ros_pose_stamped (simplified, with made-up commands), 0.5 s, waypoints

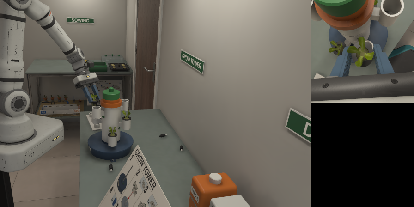R 278 277 1050, 53 -18 -83, -33 -95 -1, 37. Base. Camera 899 -809 1509, -26 90 -36, 95 30 6
pose: {position: {x: 0.2785, y: 0.2770, z: 1.0504}, orientation: {x: 0.943, y: -0.159, z: 0.289, w: 0.044}}
gripper: {position: 0.0369}
base: {forward: 0.0000, left: 0.0000, turn_left: 0.000}

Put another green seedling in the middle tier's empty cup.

pose: {position: {x: 0.2924, y: 0.2667, z: 1.0054}, orientation: {x: 0.943, y: -0.159, z: 0.290, w: 0.044}}
gripper: {position: 0.0360}
